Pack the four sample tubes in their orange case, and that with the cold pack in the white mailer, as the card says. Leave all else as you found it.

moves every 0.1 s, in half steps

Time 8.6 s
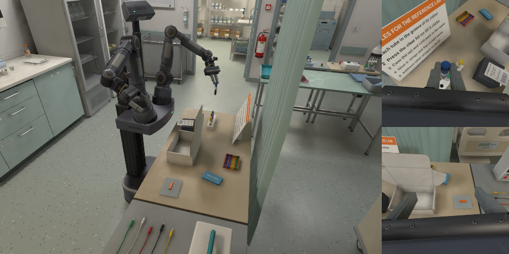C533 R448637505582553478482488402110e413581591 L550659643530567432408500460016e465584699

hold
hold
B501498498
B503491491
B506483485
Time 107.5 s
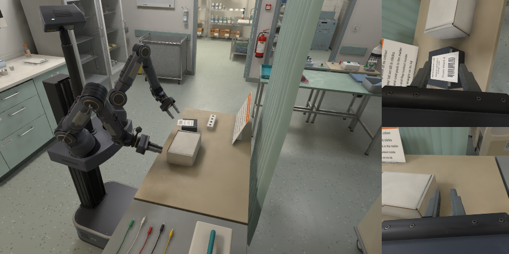C533 R466696492593537500500500400018e403603461 L478706603563553443438578503052e423600623

L494524525500498485500
L497510508
hold
hold
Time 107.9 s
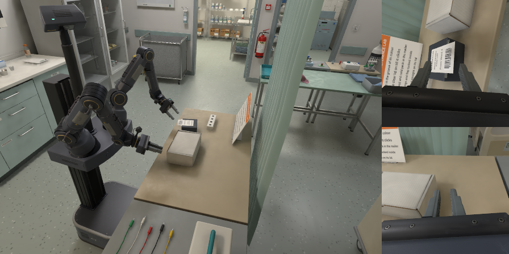C533 R466696492593537500500500400018e403603461 L478710606567548444443582502052e427605627

L509506482501500502500
L523516469
L527518468
L522516477500498500460e527514492
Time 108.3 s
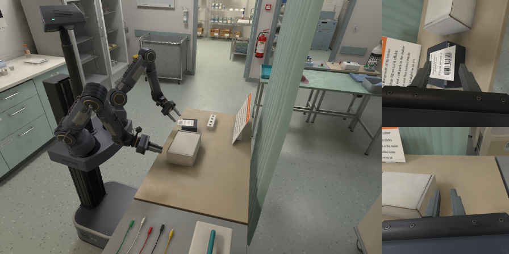C533 R466696492593537500500500400018e403603462 L482713602567549444442582502052e430607626

L517512484500498500460
L508506490500500500460
L502502495
L499500498502500499460
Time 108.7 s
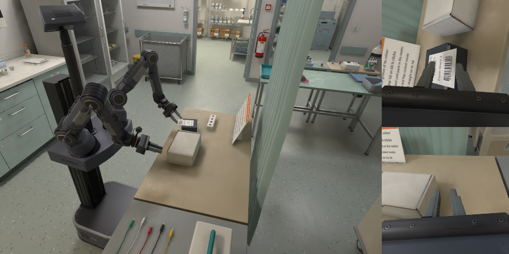C533 R466696492593537500500500400018e404603462 L485715599567549444442582502032e433609625

L497498499502500499469
L499498498500500500500
L497498499
hold
